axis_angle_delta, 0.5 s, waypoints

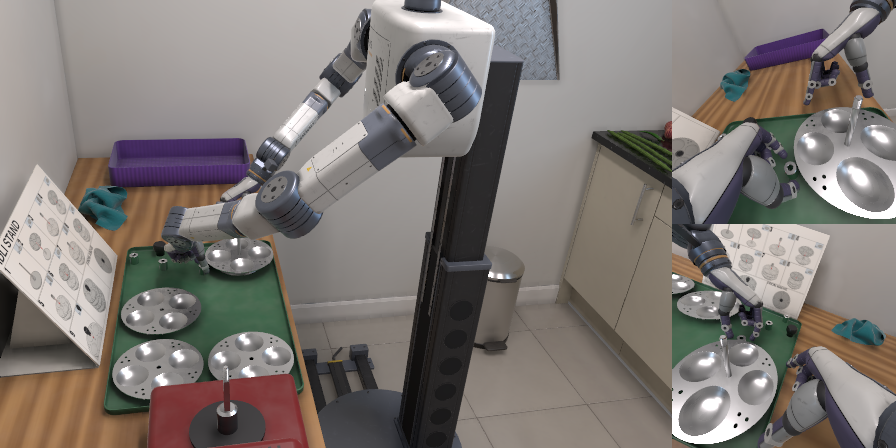R 405 -251 57, 0 36 -93, 100 2 1, 71, tips 15 -12 123, 15 103 124, 6 43 74, -10 40 66, -21 39 59. L 499 -118 34, -33 -15 -93, -41 91 0, 21, tips 15 -22 125, 15 -72 125, 6 -44 74, -10 -40 66, -21 -39 60. Base. Camera 466 1201 862, -20 -86 -48, -98 19 6

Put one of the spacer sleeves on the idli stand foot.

right position: 0.0 0.0 0.0; gripper: 7.0; thumb: 0.0 0.0 0.0; index: 0.0 0.2 -0.1; middle: 0.0 0.0 -0.1; ring: 0.0 0.0 -0.1; little: 0.0 0.0 -0.1
left position: -0.3 -0.1 -1.2; rotation: 0.30 -0.93 0.23 0.1; gripper: 2.2; thumb: 0.0 0.0 0.0; index: 0.0 0.1 0.0; middle: 0.0 0.0 0.0; ring: 0.0 0.0 0.1; little: 0.0 0.0 0.0
base: 0.0 0.0 0.0
